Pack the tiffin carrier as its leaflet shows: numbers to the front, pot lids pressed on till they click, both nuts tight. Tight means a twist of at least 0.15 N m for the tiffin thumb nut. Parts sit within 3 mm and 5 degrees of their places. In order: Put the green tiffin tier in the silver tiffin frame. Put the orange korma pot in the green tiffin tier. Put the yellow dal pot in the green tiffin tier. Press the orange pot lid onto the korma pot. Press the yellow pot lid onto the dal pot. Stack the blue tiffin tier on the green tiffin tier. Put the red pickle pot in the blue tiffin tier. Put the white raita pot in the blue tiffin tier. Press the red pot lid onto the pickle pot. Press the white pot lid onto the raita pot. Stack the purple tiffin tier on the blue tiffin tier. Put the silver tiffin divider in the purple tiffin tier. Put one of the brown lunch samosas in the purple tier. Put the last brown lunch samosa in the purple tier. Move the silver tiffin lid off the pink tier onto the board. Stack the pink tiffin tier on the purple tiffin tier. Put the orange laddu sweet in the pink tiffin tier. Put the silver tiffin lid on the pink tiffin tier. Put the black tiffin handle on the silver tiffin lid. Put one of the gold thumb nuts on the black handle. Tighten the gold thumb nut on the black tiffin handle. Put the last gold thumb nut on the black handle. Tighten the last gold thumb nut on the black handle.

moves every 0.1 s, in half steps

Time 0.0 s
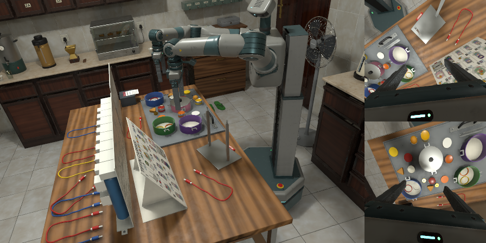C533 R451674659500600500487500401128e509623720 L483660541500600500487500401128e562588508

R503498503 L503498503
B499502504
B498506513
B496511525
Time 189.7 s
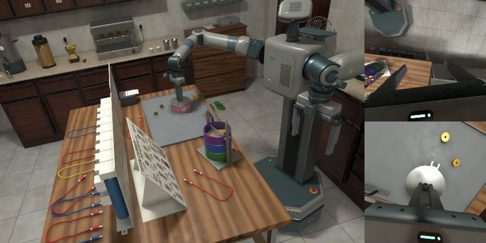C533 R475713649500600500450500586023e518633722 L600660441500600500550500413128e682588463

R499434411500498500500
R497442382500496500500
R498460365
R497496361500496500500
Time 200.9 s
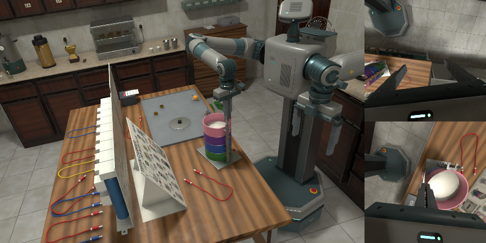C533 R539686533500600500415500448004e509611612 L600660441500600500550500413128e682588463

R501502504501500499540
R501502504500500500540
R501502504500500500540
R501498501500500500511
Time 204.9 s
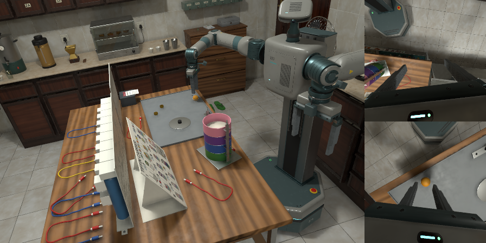C533 R501714677500600500462500408051e547644749 L600660441500600500550500413128e682588462

R501498501500500500500
hold
hold
R500520497
R502542496
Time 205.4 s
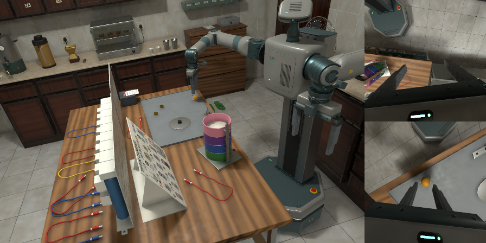C533 R501714677500600500462500408051e547644749 L600660441500600500550500413128e682588463

R502566496500498500500
R501574499
R501568499
R503552500
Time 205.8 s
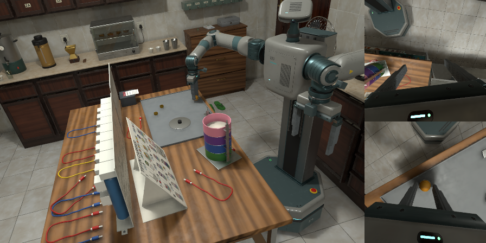C533 R501725677500600500463500407051e546645748 L600660441500600500550500413128e682588463

R503532500
hold
hold
R501500501
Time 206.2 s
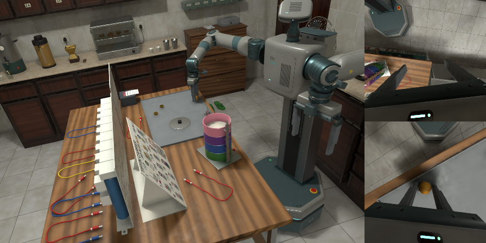C533 R501730677500600500463500407051e545645747 L600660441500600500550500413128e682588463

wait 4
R501498499
hold
hold
R501498499500500500489
hold
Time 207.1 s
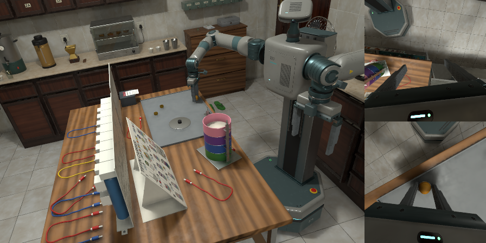C533 R501730676500600500463500407040e545645747 L600660441500600500550500413128e682588463

hold
hold
R503490494
R506476480
R513458458
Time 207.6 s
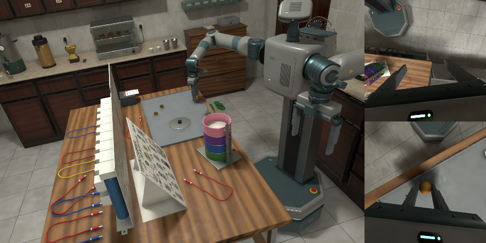C533 R501728675500600500462500407040e544645747 L600660441500600500550500413128e682588463

R520444430500502500500
R526434408
R531430392
R534428384500502500500
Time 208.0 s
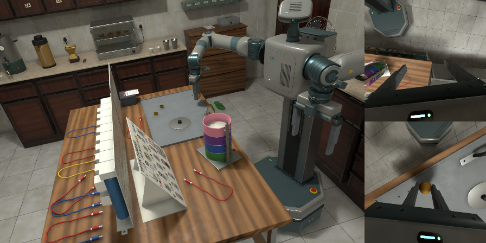C533 R505718660500600500462500408040e536644741 L600660441500600500550500413128e682588463

R534428381
R535428380500502500500e406472405
R535428380
R535430380499502499500
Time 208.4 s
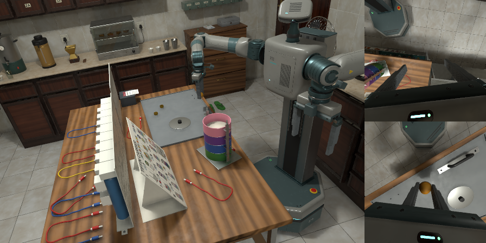C533 R511707641500600501461500408040e521640727 L600660441500600500550500413128e682588463

R535430380499502499500
R534430378
R534428378500502500500
R534430378500502500500e436446366
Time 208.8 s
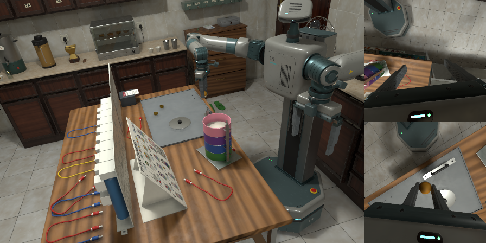C533 R516695621500600501459500409040e508634708 L600660441500600500550500413128e682588463

R537430378
R535430380499504499500
R535430380
R535432380e475444362
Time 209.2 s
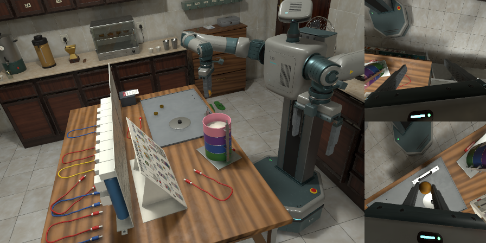C533 R521684601500600501458501409040e500625686 L600660441500600500550500413128e682588463

R536436377499502501500
R537444373499502501500
R537450370
R539460368497502500500
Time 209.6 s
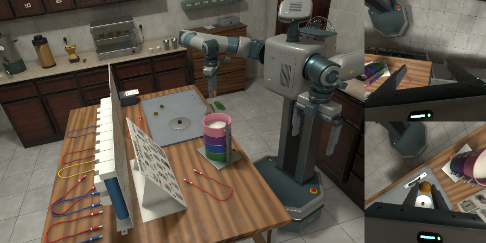C533 R527676580500600501457501410040e498616663 L600660441500600500550500413128e682588463

R539470366e512468358
R539480366497502500500
R537486364499502501500
R535492364499504501500
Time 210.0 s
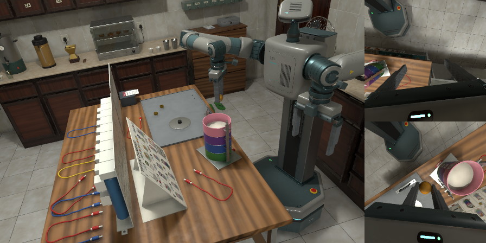C533 R533672558500600501456501410040e500612640 L600660441500600500550500413128e682588463

R530496362
R519498362
R499500364497502500500
R473502377
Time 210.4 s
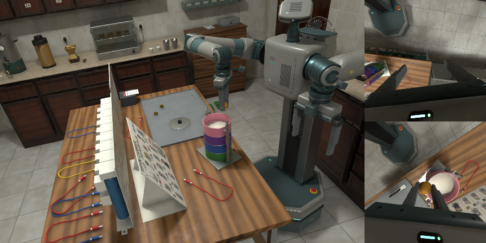C533 R535672536501600501454501411040e506612618 L600660441500600500550500413128e682588463

R444504402
R433512431
R442520461e510516472
R461520482
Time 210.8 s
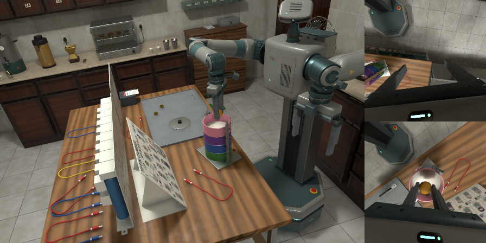C533 R526675524501600501454501411040e510614608 L600660441500600500550500413128e682588463

R479514495
hold
hold
hold
hold
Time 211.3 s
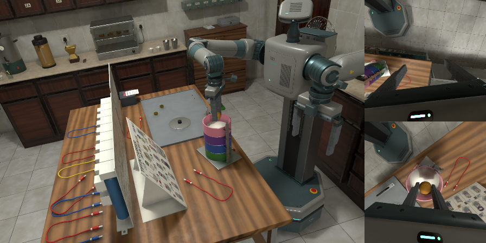C533 R525676523500600500454500411040e510615608 L600660441500600500550500413128e683588463

hold
hold
R501498507
hold
hold
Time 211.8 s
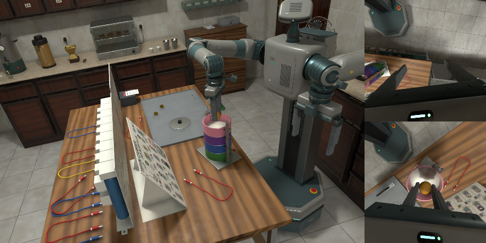C533 R525676524500600500454500411040e510615608 L600660441500600500550500413128e682588463

hold
hold
R501506504
R503518506
R503534506
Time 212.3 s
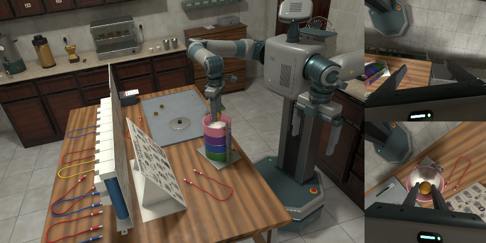C533 R525677524500600500454500411040e510616608 L600660441500600500550500413128e682588463

R501548504
R503556503
R501556501
R501546501
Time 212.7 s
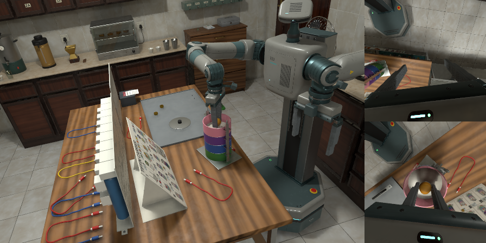C533 R525685524500600500454500411040e508620608 L600660441500600500550500413128e682588463

R503536503
R501520504
hold
hold
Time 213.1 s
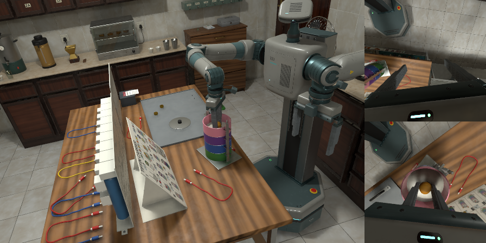C533 R525690524500600500454500411040e508623608 L600660441500600500550500413128e682588463

hold
hold
R501498501500500500510
hold
hold
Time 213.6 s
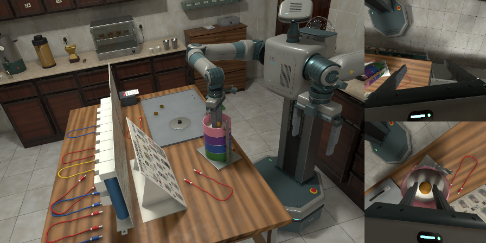C533 R525690524500600500454500411050e508623608 L600660441500600500550500413128e682588463

hold
R501484504
R501458504
R497424508
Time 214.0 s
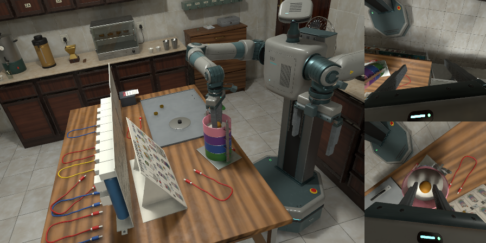C533 R525687524500600500454500411050e508622608 L600660441500600500550500413128e682588463

R491396517
R479384536
R465390560500502500500
R450412585
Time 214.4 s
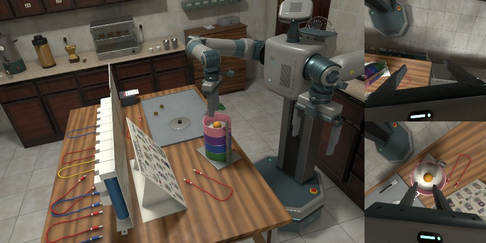C533 R521670530500600500454500411050e508613613 L600660441500600500550500413128e682588463

R438442601
R431472614
R428498619500502500500e465506609
R428518619e466518611
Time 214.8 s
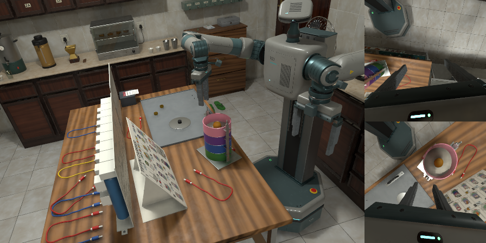C533 R511665545500600499453500412050e503611629 L600660441500600500550500413128e682588463

R429536615e469528611
R432552612
R434566608503502500500
R437576602
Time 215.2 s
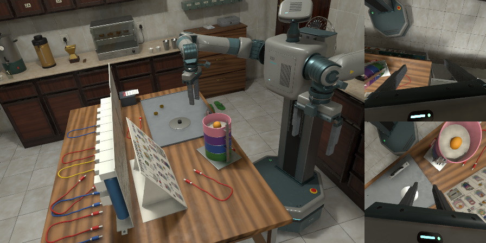C533 R499674564500600500452500412050e498616647 L600660441500600500550500413128e683588463

R441584598
R443588597500502500500
R444590596
R443592594e498556586
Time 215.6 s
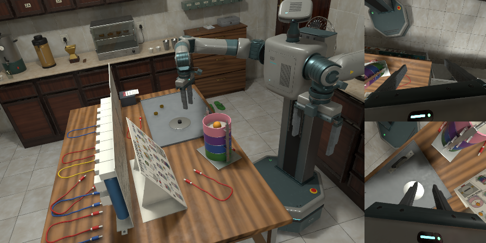C533 R490686578500600500452500413050e496626663 L600660441500600500550500413128e683588463

R444592593e503550582
R444592593500502500500
R444592593
R446590589
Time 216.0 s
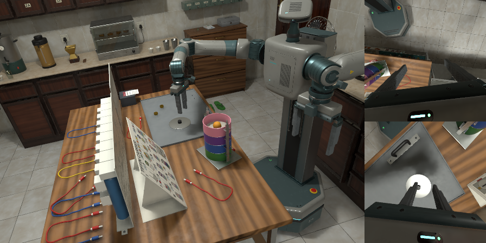C533 R480703594501600500451500413050e497634676 L600660441500600500550500413128e683588463

R452588580
R462576565
R474560546
R486542526
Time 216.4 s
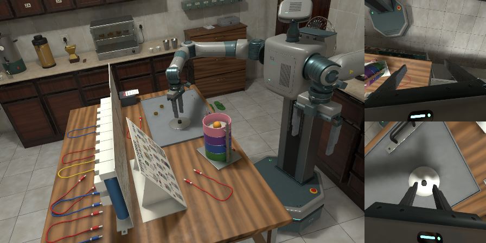C533 R474715603501600500451500413050e498641685 L600660441500600500550500413128e683588463

hold
hold
hold
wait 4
R501498499
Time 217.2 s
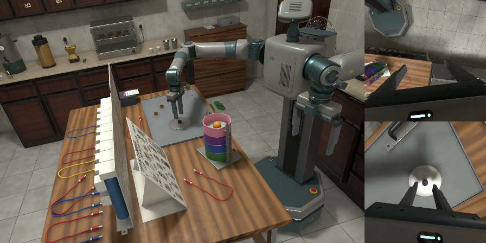C533 R473717604500600500451500413050e499642686 L600660441500600500550500413128e682588463

hold
hold
hold
hold
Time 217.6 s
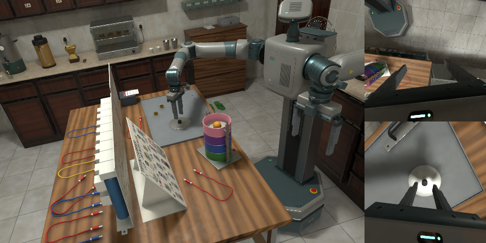C533 R473717604500600500451500413050e498642685 L600660441500600500550500413128e682588463

R503514503500502500488
R504532504
R504548504
R501556504
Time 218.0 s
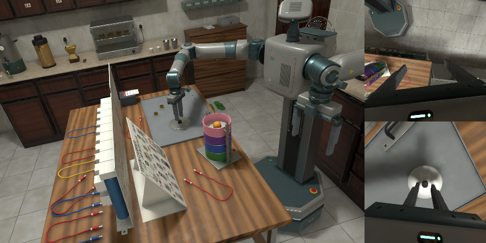C533 R473721604500600500450500413038e498644685 L600660441500600500550500413128e683588463

R501550504
R501538501
R503524503e499504496
R501510501e499498496
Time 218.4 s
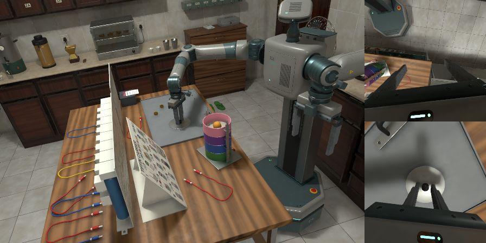C533 R474729604500600500450500413038e498647685 L600660441500600500550500413128e683588463

Re499498496
hold
hold
R501500501500500500462
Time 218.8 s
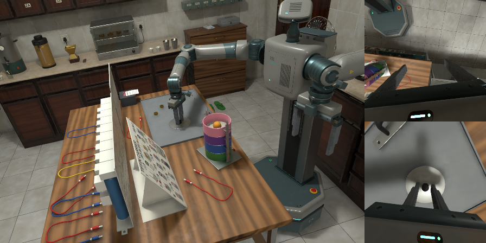C533 R474729604500600500450500413038e498647685 L600660441500600500550500413128e683588463

hold
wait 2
R503496503
R510478499
R521456494
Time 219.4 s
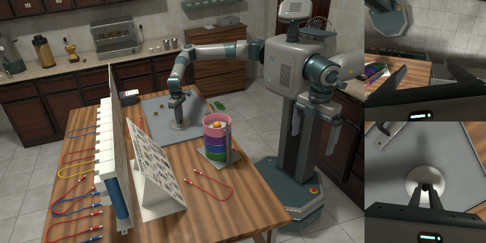C533 R474728604500600500450500413023e498647685 L600660441500600500550500413128e682588463

R542430483
R565412473
R580400466
R591394462500498500500
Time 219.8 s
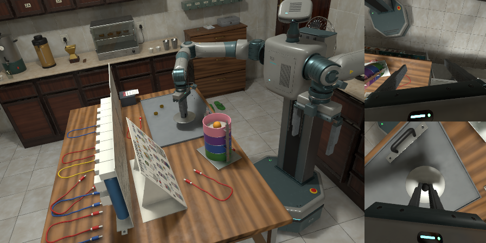C533 R484714600500600500450500413023e498641684 L600660441500600500550500413128e683588463

R595392461e495444472
R596390460
R589390452
R580388442
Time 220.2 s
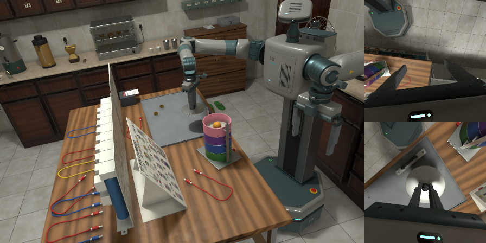C533 R498697593500600500451500413023e498632679 L600660441500600500550500413128e682588463

R565390429501498499500
R550390415
R540392408e501434395
R537390405500498500500e507432396
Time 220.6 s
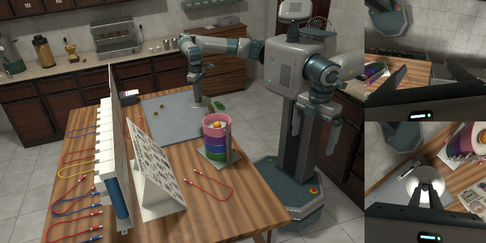C533 R506682581500600501451500413023e497622665 L600660441500600500550500413128e682588463

R536392404e514430394
R536396401e519434392
R538418391497498500500e523446383
R541444380
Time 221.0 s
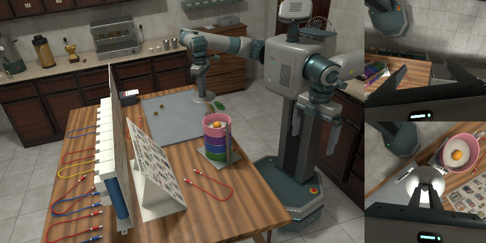C533 R512665562500600501452501412023e500611648 L600660441500600500550500413128e682588463

R546470370500498500500
R547486363499498501500
R549494362499498501500
R549500364
